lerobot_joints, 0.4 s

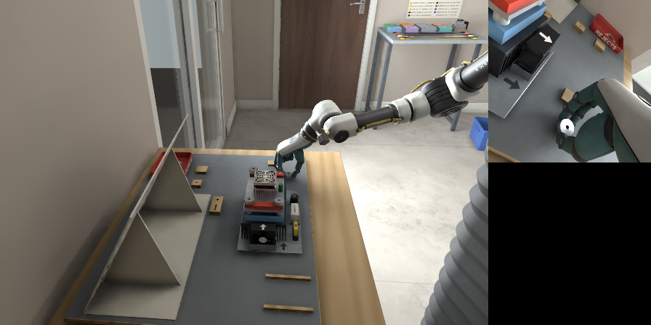R joints -8 44 88 30 -45 23, 405 -518 849, 0 0 -100, 95 -30 0, 14, tips 16 31 124, 24 60 126, 6 60 126, -10 41 57, -21 40 52. Torso joints 453. Base. Camera 728 378 1466, -17 -84 -52, -98 21 -2
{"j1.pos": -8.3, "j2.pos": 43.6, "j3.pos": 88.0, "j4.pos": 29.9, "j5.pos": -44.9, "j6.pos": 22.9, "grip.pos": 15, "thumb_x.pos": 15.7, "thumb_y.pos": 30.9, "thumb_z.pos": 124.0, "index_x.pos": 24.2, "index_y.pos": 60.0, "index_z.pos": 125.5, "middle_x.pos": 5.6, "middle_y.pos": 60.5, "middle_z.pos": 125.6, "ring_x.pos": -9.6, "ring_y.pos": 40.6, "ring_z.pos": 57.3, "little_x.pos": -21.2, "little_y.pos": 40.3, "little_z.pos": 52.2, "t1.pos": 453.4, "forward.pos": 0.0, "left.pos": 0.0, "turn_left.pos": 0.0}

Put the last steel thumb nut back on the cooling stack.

{"j1.pos": -9.4, "j2.pos": 52.4, "j3.pos": 95.2, "j4.pos": 37.3, "j5.pos": -49.1, "j6.pos": 24.4, "grip.pos": 0, "thumb_x.pos": 16.5, "thumb_y.pos": 43.5, "thumb_z.pos": 120.6, "index_x.pos": 22.7, "index_y.pos": 53.6, "index_z.pos": 123.4, "middle_x.pos": 5.5, "middle_y.pos": 53.6, "middle_z.pos": 122.9, "ring_x.pos": -10.6, "ring_y.pos": 41.5, "ring_z.pos": 56.5, "little_x.pos": -21.3, "little_y.pos": 41.7, "little_z.pos": 50.9, "t1.pos": 453.4, "forward.pos": 0.1, "left.pos": 0.1, "turn_left.pos": 0.0}
